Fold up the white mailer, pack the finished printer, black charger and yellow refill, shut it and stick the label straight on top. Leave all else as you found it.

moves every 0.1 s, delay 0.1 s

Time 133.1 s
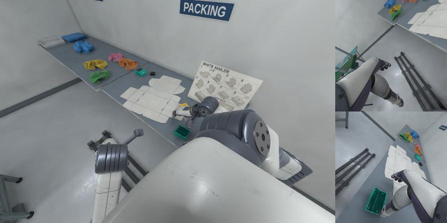C550 R520636343500600500423500563096t515488623i521606624m504606625r487607622l472604602e601605277 L447626293500600500577500437096t515512623i521394624m504394625r487393622l472396602e450632218 E450550

hold
R500498500 L500498500
R500491500e500491500 L500491500e500491500
R500483500e500482500 L500483500e500482499
R500476500e500477501 L500476500e500477501
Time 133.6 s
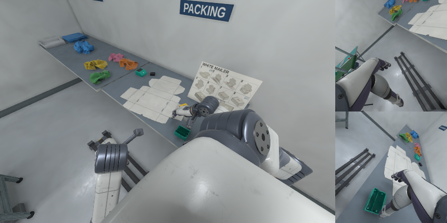C550 R520636343500600500423500563096t515488623i521606624m504606625r487607622l472604602e601605277 L447625293500600500577500437096t515512623i521394624m504394625r487393622l472396602e450632218 E450550

R500473500e501477502 L500473499e500477504
R500475500e500478501 L500475500e500478503
R500477500e500478500 L500478501e500478501
R500479500e500478500 L500479500e500478500
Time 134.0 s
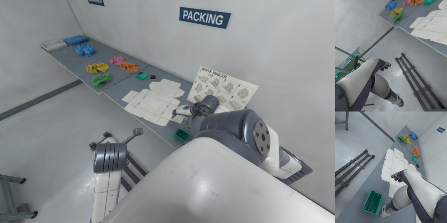C550 R520634343500600500423500563096t515488623i521606624m504606625r487607622l472604602e601604278 L447624293500600500577500437096t515512623i521394624m504394625r487393622l472396602e450632219 E450550

R500479500e500478500 L500479500e500479499
R500483500e499479498 L500483500e500480496
R500491500e499485497 L500491500e500486495
hold
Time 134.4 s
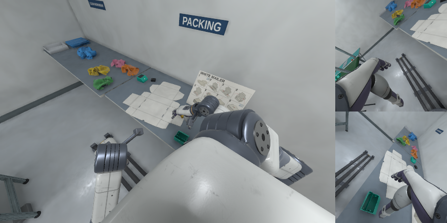C550 R520636343500600500423500563096t515488623i521606624m504606625r487607622l472604602e601605278 L447626294500600500577500437096t515512623i521394624m504394625r487393622l472396602e450632218 E450550

hold
hold
hold
hold
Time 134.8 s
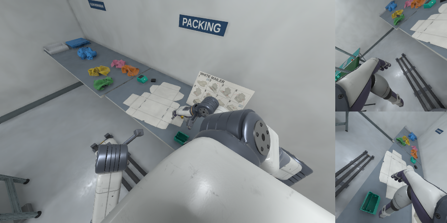C550 R520636343500600500423500563096t515488623i521606624m504606625r487607622l472604602e601605277 L447626293500600500577500437096t515512623i521394624m504394625r487393622l472396602e450632217 E450550

hold
B503500496
B506500489
B510500482
B515501475
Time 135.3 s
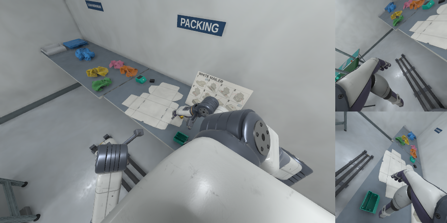C550 R520636343500600500423500563096t515488623i521606624m504606625r487607622l472604602e601605278 L447626294500600500577500437096t515512623i521394624m504394625r487393622l472396602e450632218 E450550

B519501469
B523501463
B527503457
B532504451
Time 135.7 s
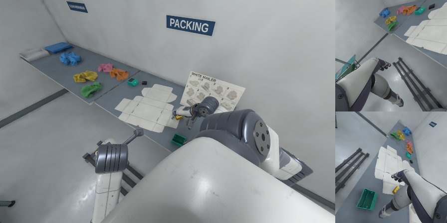C550 R520636343500600500423500563096t515488623i521606624m504606625r487607622l472604602e601605277 L447626294500600500577500437096t515512623i521394624m504394625r487393622l472396602e450632218 E450550

B536505445
B540508440
B544511436
B548514432
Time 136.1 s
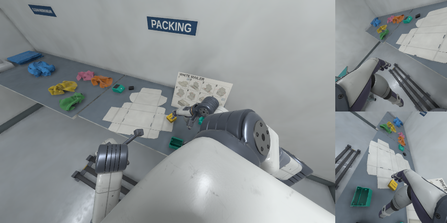C550 R520636343500600500423500563096t515488623i521606624m504606625r487607622l472604602e601605277 L447626294500600500577500437096t515512623i521394624m504394625r487393622l472396602e450632218 E450550

B550518429
B552522426
B553525422
B554529420
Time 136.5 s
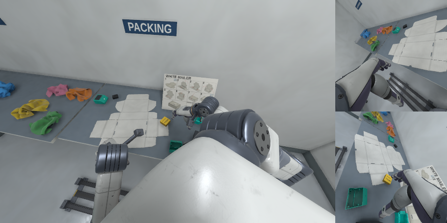C550 R520636343500600500423500563096t515488623i521606624m504606625r487607622l472604602e603604280 L447626294500600500577500437096t515512623i521394624m504394625r487393622l472396602e454632216 E450550

B554535418
B553540417
B552542416
B549545416
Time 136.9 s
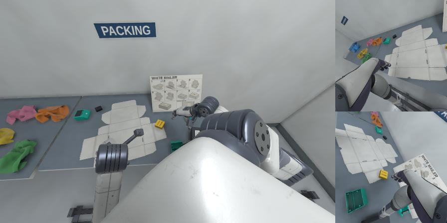C550 R520636344500600500423500563096t515488623i521606624m504606625r487607622l472604602e601605278 L447626294500600500577500437096t515512623i521394624m504394625r487393622l472396602e450632218 E450550

B543548418
B540550419
B537550420
B531550423
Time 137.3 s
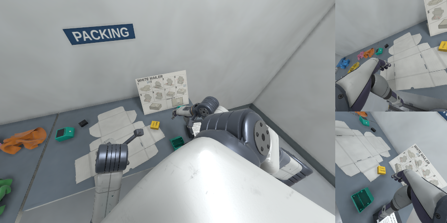C550 R520636343500600500423500563096t515488623i521606624m504606625r487607622l472604602e601604278 L447626294500600500577500437096t515512623i521394624m504394625r487393622l472396602e450632218 E450550

B526549425
B522547428
B518545432
R501500500 B514541436
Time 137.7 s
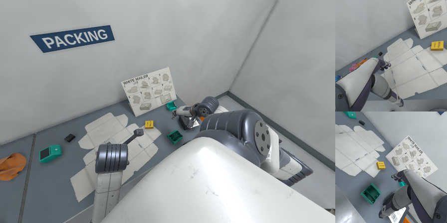C550 R520636343500600500423500563096t515488623i521606624m504606625r487607622l472604602e601604277 L447626294500600500577500437096t515512623i521394624m504394625r487393622l472396602e450632218 E450550

B511538441
B508535445
B505530452
B504526457
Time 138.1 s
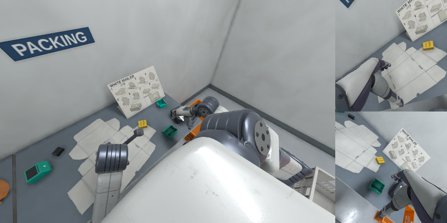C550 R520636343500600500423500563096t515488623i521606624m504606625r487607622l472604602e601604278 L447626294500600500577500437096t515512623i521394624m504394625r487393622l472396602e450632218 E450550

B503522463
B501517470
B500514476
B500510482
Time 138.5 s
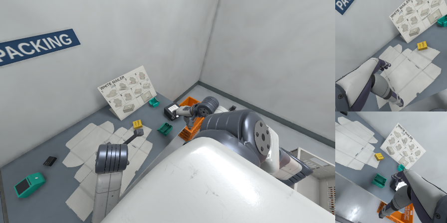C550 R520636343500600500423500563096t515488623i521606624m504606625r487607622l472604602e601604279 L447626294500600500577500437096t515512623i521394624m504394625r487393622l472396602e451632218 E450550

B500506489
hold
hold
hold
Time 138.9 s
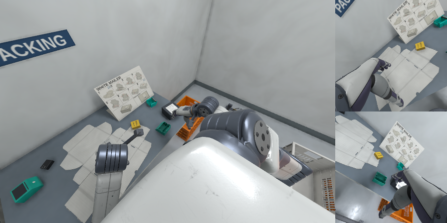C550 R520636343500600500423500563096t515488623i521606624m504606625r487607622l472604602e601604277 L447626294500600500577500437096t515512623i521394624m504394625r487393622l472396602e450632218 E450550

hold
hold
hold
hold
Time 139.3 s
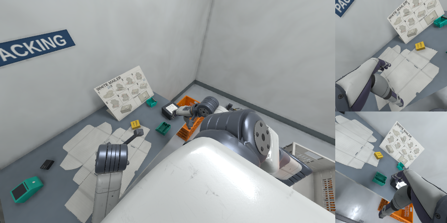C550 R520636343500600500423500563096t515488623i521606624m504606625r487607622l472604602e601604278 L447626294500600500577500437096t515512623i521394624m504394625r487393622l472396602e450632218 E450550

hold
E502500
E517501
E546503
E580505
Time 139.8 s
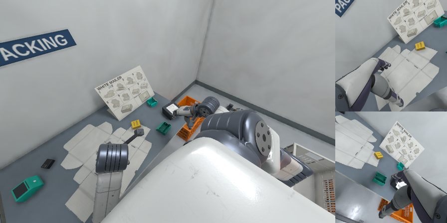C550 R524636343500600500425500566096t515488623i521606624m504606625r487607622l472604602e603604274 L449626296500600500575500434096t515512623i521394624m504394625r487393622l472396602e450632220 E452550

E609506
E626507
E628507
E613507
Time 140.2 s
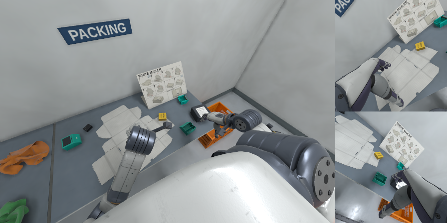C552 R578636316500600500469500595096t515488623i521606624m504606625r487607622l472604602e610604217 L489625314500600500531500405096t515512623i521394624m504394625r487393622l472396602e451632248 E483552

E585505
hold
hold
hold
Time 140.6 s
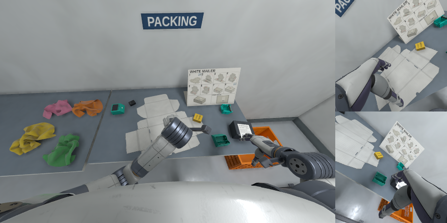C553 R598635292500600500497500600096t515488623i521606624m504606625r487607622l472604602e602604188 L513625314500600500503500400096t515512623i521394624m504394625r487393622l472396602e458631262 E499553

hold
hold
hold
hold
R498509514501502501500t500502500i500499500r500498500l500499501
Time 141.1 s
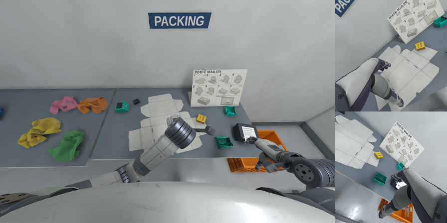C553 R599635291500600500498500600096t515488623i521606624m504606625r487607622l472604602e601604186 L514625314500600500502500400096t515512623i521394624m504394625r487393622l472396602e458631262 E500553

R497518528502505502500t500507502i500497501m500498500
R495524540503507503500t500505501i500497501m500497500
R492526545503507504500t500499500i500500501m500498500
R487526546503506503500
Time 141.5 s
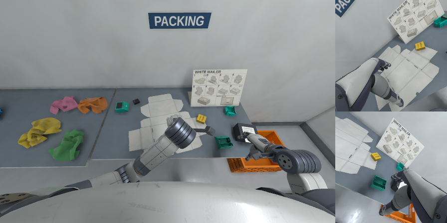C553 R596646308495600504508497600096t515491624i521604625m504604625r488605622l472603603e601614199 L514625314500600500502500400096t515512623i521394624m504394625r487393622l472396602e458631262 E500553

R483525545503506502500
R480524544502505501500
R478523544502505500500
R477523545501506499500
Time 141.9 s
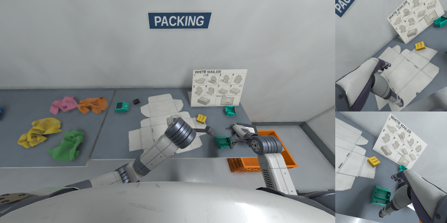C553 R589655324494600507515494599096t515489624i521603625m504604625r487605622l472603603e594626217 L514625314500600500502500400096t515512623i521394624m504394625r487393622l472396602e458631263 E500553

R477522545500507499500
R478521546499509498500
R479520546498510498500
R479518547498510498500e473508551
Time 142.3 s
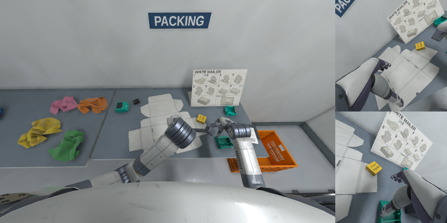C553 R579664343497600505527496596096t515489624i521603625m504604625r487605622l472603603e581634236 L514625314500600500502500400096t515512623i521394624m504394625r487393622l472396602e458631262 E500553

R479516549497510498500e484501553
R478514550497509498500e493495554
R478511548498508499500e495490553
R479508543499507500500e494488548
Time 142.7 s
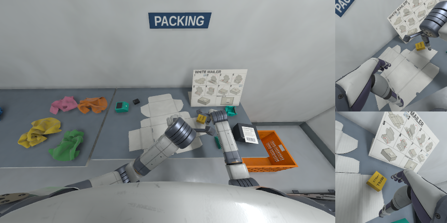C553 R569670366500600501540499592096t515489624i521603625m504604625r487605622l472603603e575632259 L514625314500600500502500400096t515512623i521394624m504394625r487393622l472396602e458631262 E500553

R482505535499506500500e494488540
R489502520e497492524
R496500507
hold
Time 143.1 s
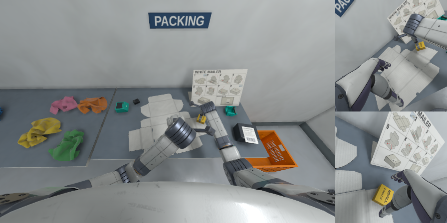C553 R565671373500600500544500590096t515489624i521603625m504604625r487605622l472603603e574629270 L514625314500600500502500400096t515512623i521394624m504394625r487393622l472396602e458631262 E500553

hold
hold
R499512500500501500500t500505501i500496500m500495500r500495500l500498501e504499500
R498523499500502500500i500496500e507498501
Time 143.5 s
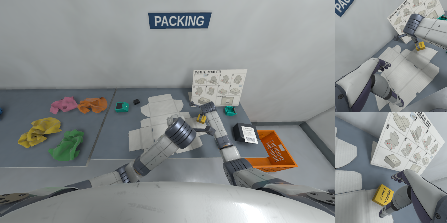C553 R564675373500600500545500590094t515492624i521599626m504602625r488602622l472602604e575629270 L514625314500600500502500400096t515512623i521394624m504394625r487393622l472396602e458631262 E500553

R499528499t500506501i500498500m500495500r500495500e504499501
R500525500t500505500m500495500r500495500
R500516500i500504498m500495500r500495500
Rt500503500i500507498m500495500r500495500l500503498
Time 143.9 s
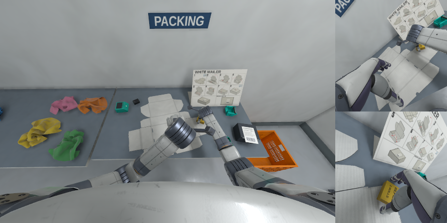C553 R564683373500600500545500589083t515498625i521595627m504596625r488596622l472601604e575628270 L514625314500600500502500400096t515512623i521394624m504394625r487393622l472396602e458631262 E500553

Rt500504500i500509498m500495500r500495500
Rt500504500m500495500r500495500
Rt500504500m500495500r500495500
Rt500504500m500495500r500495500
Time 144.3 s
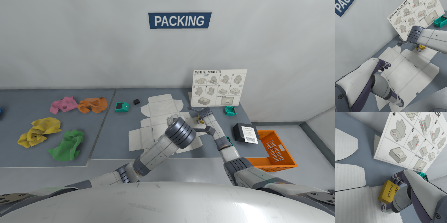C553 R564683373500600500545500589080t515502625i521604625m504590625r488590622l472604602e575628270 L514625314500600500502500400096t515512623i521394624m504394625r487393622l472396602e458631262 E500553

Rt500504500m500495500r500495500
Rm500495500r500495500
Rt500503500m500495500r500495500
Rt500503500m500495500r500495500
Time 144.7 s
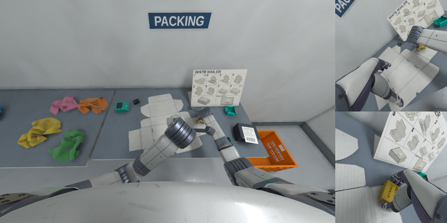C553 R564683373500600500545500589073t515506625i521604625m504584625r488584622l472604602e575628270 L514625314500600500502500400096t515512623i521394624m504394625r487393622l472396602e458631262 E500553

Rt500503500m500495500r500495500
Rt500503500m500495500r500495500
Rt500499500i500498501m499500500r500499500
Rt500504500i500495502m500500499r500506500
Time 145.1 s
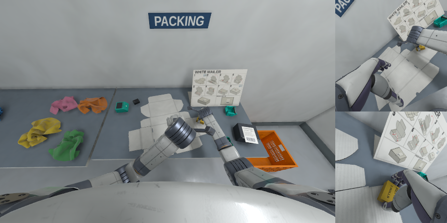C553 R564683373500600500545500589070t515507625i521604625m504580625r488580622l472604602e575628270 L514625314500600500502500400096t515512623i521394624m504394625r487393622l472396602e458631262 E500553

Rt500510500i500492502m500499500
R500499500t500513499i500492502m500497499
R500492500m500495500r500501500
R500484500i500499500m500493499r500498500
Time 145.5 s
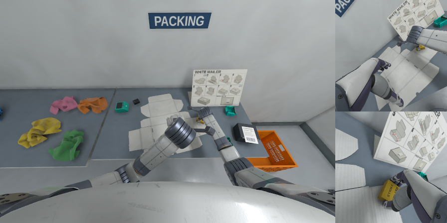C553 R564682373500600500545500589060t516513624i521592628m503583625r488586622l472604602e575628270 L514625314500600500502500400096t515512623i521394624m504394625r487393622l472396602e458631262 E500553

R500479500t499506500i500500499m501491499
R500480500i500501499m501490498
R501487500t499507499r500498500
R501495500i500504498
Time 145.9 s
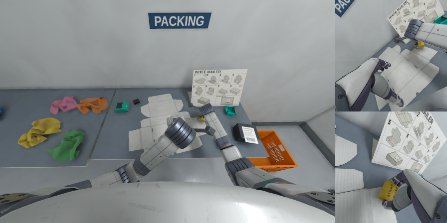C553 R564674373500600500545500589058t516511625i520588629m504582625r488584622l472604602e576628270 L514625314500600500502500400096t515512623i521394624m504394625r487393622l472396602e458631262 E500553

hold
hold
R510500498500493500500
R520501496500487500500
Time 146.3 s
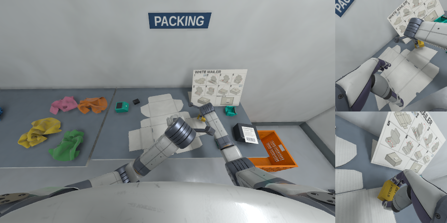C553 R566674372500600500542500591058t516512624i520588629m504582625r488583622l472604602e578628269 L514625314500600500502500400096t515512623i521394624m504394625r487393622l472396602e458631262 E500553

R527501495500483500500
R528501494500482500500
R528500494500482500500
R527500495500483500500
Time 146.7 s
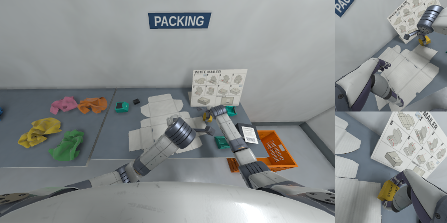C553 R577675370500600500518500598058t516512624i520588629m504582625r488583622l472604602e591625266 L514625314500600500502500400096t515512623i521394624m504394625r487393622l472396602e458631262 E500553

R526501495500483500500
R524503495500485500500
R516511497500490501500
R506521499
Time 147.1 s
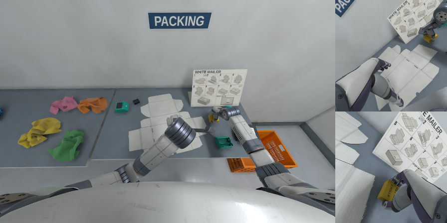C553 R586677369500600500498500600058t516512624i520588629m504582625r488583622l472604602e601620264 L514625314500600500502500400096t515512623i521394624m504394625r487393622l472396602e458631262 E500553

R499522500
R498516500
R500508500
hold
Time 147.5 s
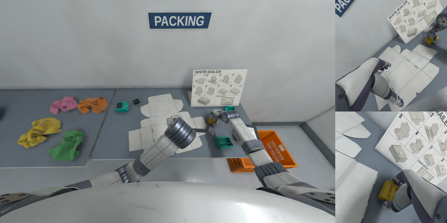C553 R586684369500600500497500600058t516511624i520588629m504581625r488583622l472604602e600621264 L514625314500600500502500400096t515512623i521394624m504394625r487393622l472396602e458631262 E500553

hold
hold
hold
Rt499505500i500502500m500496500
Rt500501500i500501500m500500501
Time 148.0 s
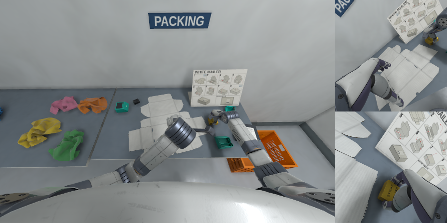C553 R586684369500600500497500600059t516511624i520588629m504581625r488583622l472604602e600621264 L514625314500600500502500400096t515512623i521394624m504394625r487393622l472396602e458631262 E500553

R500500500t500498500i500502500m500502500r500502500
Rt500496500m500504500r500505500
Rt500484500i500505499m500516499r500515500
Rt500477498i500510497m500523499r500522500
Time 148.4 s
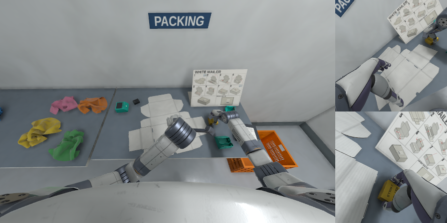C553 R586684369500600500497500600075t516501625i520591628m504592626r488593622l472604602e599621264 L514625314500600500502500400096t515512623i521394624m504394625r487393622l472396602e458631262 E500553

Rt499482498i501513497
Ri501512497m500510500
Ri501509497
Ri500505498
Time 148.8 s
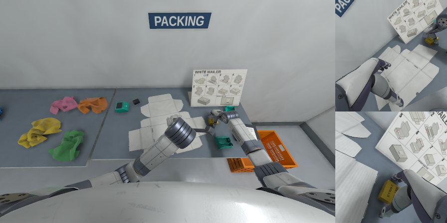C553 R586684369500600500497500600096t515488623i521602625m504607625r488606622l472604602e599621264 L514625314500600500502500400096t515512623i521394624m504394625r487393622l472396602e458631262 E500553

hold
hold
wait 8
R500494500
R500483500
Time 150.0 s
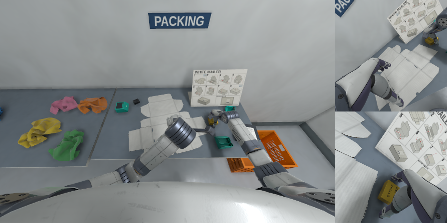C553 R586683369500600500497500600096t515488623i521601626m504607626r488606622l472604602e600621264 L514625314500600500502500400096t515512623i521394624m504394625r487393622l472396602e458631262 E500553

R500475500
R500473500
R500479500
R500489500
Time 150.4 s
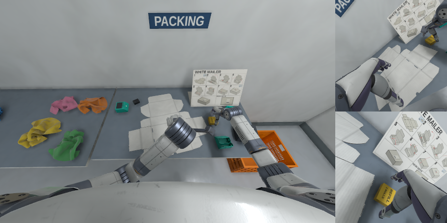C553 R586673369500600500497500600096t515488623i521601626m504607626r488606622l472604602e603619264 L514625314500600500502500400096t515512623i521394624m504394625r487393622l472396602e458631262 E500553

hold
hold
hold
hold
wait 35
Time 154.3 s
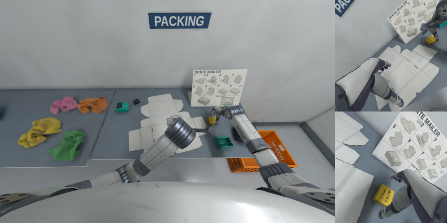C553 R586672369500600500497500600096t515488623i521602626m504607626r488606622l472604602e603619264 L514625314500600500502500400096t515512623i521394624m504394625r487393622l472396602e458631262 E500553

hold
Ri500504499
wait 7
Lt505497501i500497499m500499500
Lt534476501i501487494m500492499r500497499
